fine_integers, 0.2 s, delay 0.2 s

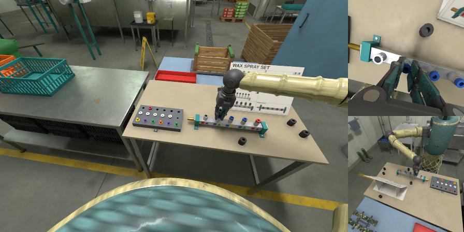R 665 -168 69, 0 1 -100, -1 -100 -1, 18. Base. Camera 128 11 618, 66 10 -74, 15 -99 0
66490,-16814,6879,-31332,105,22,1834,0,0,0

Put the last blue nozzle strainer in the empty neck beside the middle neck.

66510,-16860,6850,-31334,107,31,3451,8,0,-2
